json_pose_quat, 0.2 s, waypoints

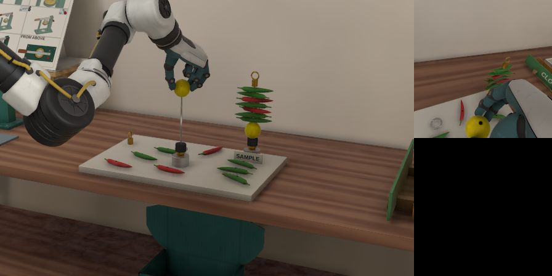R 538 -440 1030, 26 27 -93, 71 -70 0, 28, tips 15 25 124, 23 67 125, 6 68 125, -10 43 56, -22 42 51. Base. Camera -836 -1057 1380, 88 36 -30, 38 -92 2
{"arm": {"position": [0.538, -0.440, 1.030], "rotation": [0.073, -0.906, -0.378, -0.176], "gripper": 0.028, "thumb": [0.015, 0.025, 0.124], "index": [0.023, 0.067, 0.125], "middle": [0.006, 0.068, 0.125], "ring": [-0.010, 0.043, 0.056], "little": [-0.022, 0.042, 0.051]}, "base": [0.000, 0.000, 0.000]}

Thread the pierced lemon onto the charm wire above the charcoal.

{"arm": {"position": [0.538, -0.440, 0.983], "rotation": [0.074, -0.906, -0.378, -0.175], "gripper": 0.014, "thumb": [0.015, 0.039, 0.120], "index": [0.023, 0.061, 0.124], "middle": [0.006, 0.061, 0.123], "ring": [-0.010, 0.042, 0.056], "little": [-0.021, 0.041, 0.052]}}
